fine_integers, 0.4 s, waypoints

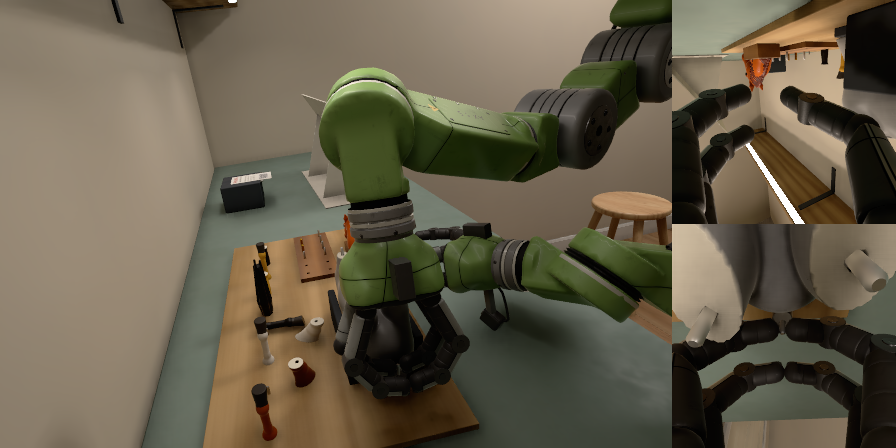R 610 -8 62, 4 26 -97, -99 14 0, 4, tips 19 -11 130, 18 9 130, -18 7 129, -18 -8 130. L 494 -216 79, 37 -90 -22, 93 36 7, 21, tips 18 4 145, 18 -33 147, -18 -33 146, -18 107 125. Base. Camera 733 260 359, -24 -89 -38, -94 31 -12
61046,-801,6168,-19189,22197,2542,372,1863,-1059,12961,1842,913,12972,-1842,736,12927,-1842,-767,12972,49426,-21564,7946,10933,15068,-7818,2124,1843,434,14506,1842,-3289,14677,-1842,-3280,14649,-1842,10659,12524,0,0,0

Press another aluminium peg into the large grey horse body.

61131,-925,10774,-19067,22269,2533,1512,1862,-1531,13066,1842,1575,13077,-1842,1491,12963,-1842,-1423,13012,49239,-21412,6684,10562,15587,-8391,2167,1843,480,14528,1842,-3299,14671,-1842,-3311,14668,-1842,10650,12530,-19,-19,0
